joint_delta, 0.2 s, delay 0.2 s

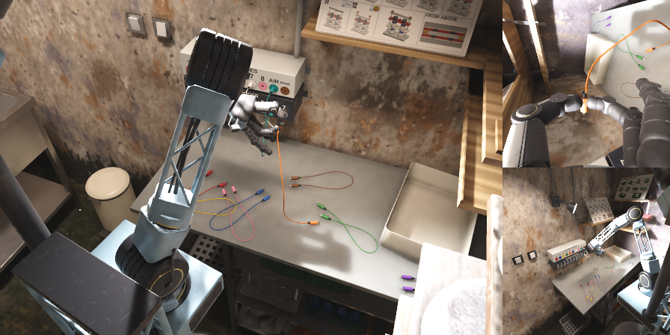R joints 19 29 51 120 -84 93 -33, 646 -29 391, 32 -86 -40, -6 40 -92, 4, tips 0 -18 157, 30 95 176, 0 10 159, -30 95 176. Torso joints 594. Base. Camera -249 -486 1239, 59 37 -72, 52 -85 -2

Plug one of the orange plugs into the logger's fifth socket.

R388629467452491566593496t500517490m500473480r500500500 B500500500
